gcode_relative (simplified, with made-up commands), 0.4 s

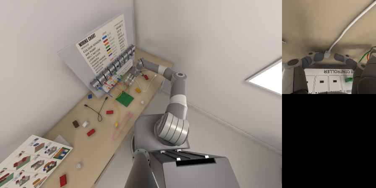R 732 214 17, 15 42 -90, -89 46 7, 28, tips 0 -27 158, 30 125 157, 0 25 160, -30 125 157. Base. Head -4 62. Camera 5 152 923, 47 -3 -88, -7 -100 0

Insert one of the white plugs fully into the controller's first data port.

G91 G1 X1.8 Y3.6 Z-11.2 A-0.2 B0.1 C-0.4 S27.9
